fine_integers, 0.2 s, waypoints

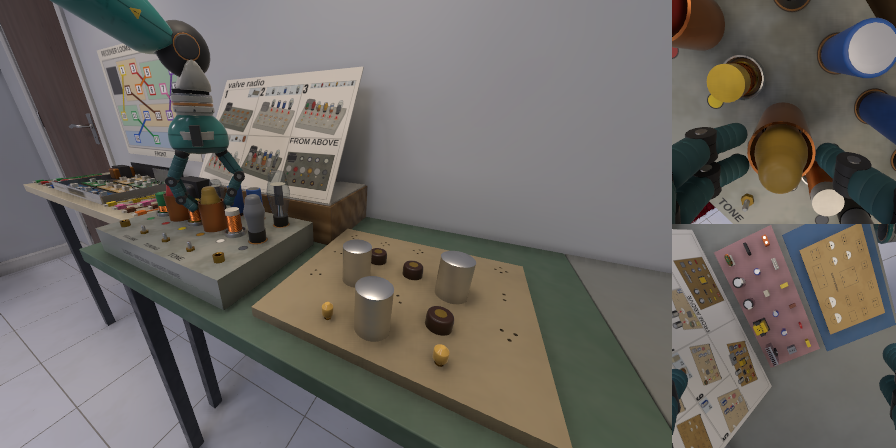R 297 -365 334, 0 1 -100, 0 100 1, 126, tips 0 -75 146, 12 74 147, -12 74 147. L 288 560 97, -1 3 -100, 93 -36 -2, 45, tips 0 30 145, 12 -32 146, -12 -31 146. Base. Head 49 23. Camera 169 70 237, 61 69 -39, 75 -66 0
29703,-36483,33377,22,31407,102,12610,0,-7489,14558,1151,7363,14674,-1151,7363,14674,28783,56040,9695,-25653,-17653,-185,4458,0,2989,14451,1152,-3243,14640,-1151,-3116,14631,0,0,0,8494,3997

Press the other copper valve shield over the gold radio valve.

29699,-36492,33355,20,31410,103,12610,0,-7487,14560,1151,7360,14675,-1151,7360,14675,29027,55559,12495,-25654,-17656,-186,5269,0,3589,14551,1151,-3397,14640,-1152,-3384,14631,-1,-2,0,8492,3996
